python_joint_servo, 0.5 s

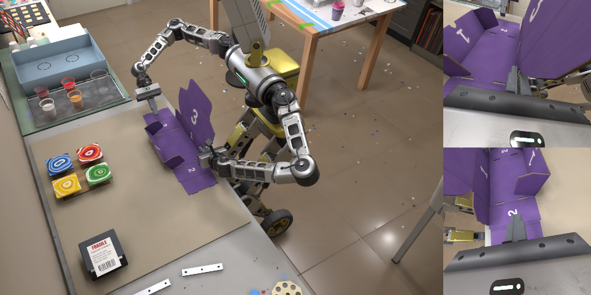R joints 87 67 -101 99 -40 57 -81, 431 -194 60, 0 79 -61, 100 0 0, 0. L joints 71 71 -96 120 -32 36 -91, 345 104 56, 1 -92 -39, -100 0 -4, 3. Torso joints 313. Base. Camera 783 1088 1196, -32 -61 -72, -88 47 0
right.servo_j([1.517, 1.174, -1.758, 1.721, -0.700, 0.994, -1.412])
right.gripper.move(0.000)
left.servo_j([1.247, 1.245, -1.676, 2.089, -0.567, 0.629, -1.583])
left.gripper.move(0.003)
torso.move(0.313)
base.move(0.000, 0.000, 0.000)

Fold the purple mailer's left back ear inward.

right.servo_j([1.470, 1.540, -1.759, 2.128, -0.814, 0.931, -1.411])
left.servo_j([1.245, 1.242, -1.677, 2.086, -0.564, 0.632, -1.583])
left.gripper.move(0.000)
